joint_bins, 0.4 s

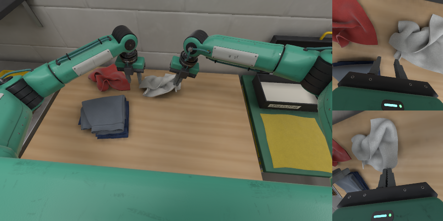R joints 81 22 -93 87 -91 68 -116, 619 2 909, 0 27 -96, 0 -96 -27, 2. L joints 62 36 -66 93 67 -97 50, 623 197 901, 0 0 -100, -2 -100 0, 39. Torso joints 661. Base. Head 5 57. Camera 126 7 1438, 54 5 -84, 9 -100 0

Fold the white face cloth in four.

128 128 128 128 128 128 128 0 126 117 122 124 123 132 127 90 128 128 128 128 128 128
